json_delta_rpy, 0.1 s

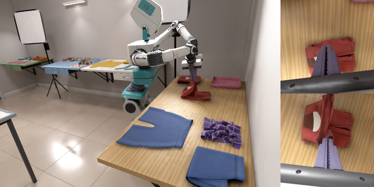R 449 -176 939, 12 32 -94, 99 -11 9, 2. L 463 -26 936, 10 10 -99, 99 -11 9, 3. Base. Camera 415 -1455 1369, -27 89 -38, 96 26 -8

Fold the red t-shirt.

{"right": {"position": {"x": 5.1, "y": -0.6, "z": -5.3}, "rotation": {"roll": -0.2, "pitch": 0.4, "yaw": 0.0}, "grip": 0.00}, "left": {"position": {"x": 5.6, "y": -0.6, "z": -5.5}, "grip": 0.04}}
